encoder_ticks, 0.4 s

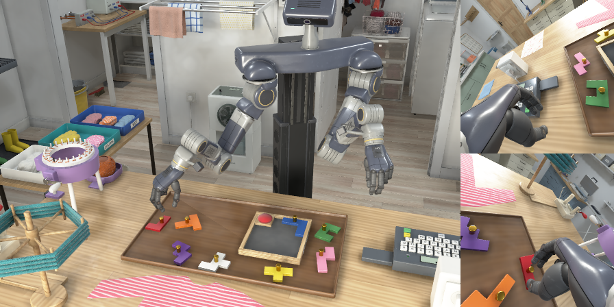R joints 77 40 -37 96 1 -98 37, 356 -606 84, -1 -1 -100, 23 -97 0, 28, tips 15 25 125, 24 68 125, 7 68 125, -10 40 66, -21 39 60. L joints -50 49 37 100 -32 -98 -9, 522 40 149, 0 0 -100, -99 11 0, 28, tips 15 -25 125, 23 -68 125, 6 -68 125, -10 -40 66, -21 -39 59. Torso joints 623. Base. Camera 1776 -676 999, -87 18 -46, 21 98 -3
2927,2502,1628,3135,2063,936,2464,28,15,25,125,24,68,125,7,68,125,-10,40,66,-21,39,60,1474,2604,2469,3182,1687,932,1947,28,15,-25,125,23,-68,125,6,-68,125,-10,-40,66,-21,-39,59,623,0,0,2048

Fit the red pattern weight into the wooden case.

2904,2499,1636,3054,1992,956,2590,28,15,25,125,24,68,125,6,68,125,-10,40,66,-22,39,59,1474,2604,2469,3183,1687,932,1946,29,15,-25,125,23,-69,125,6,-68,125,-10,-40,66,-21,-39,59,623,0,0,2048
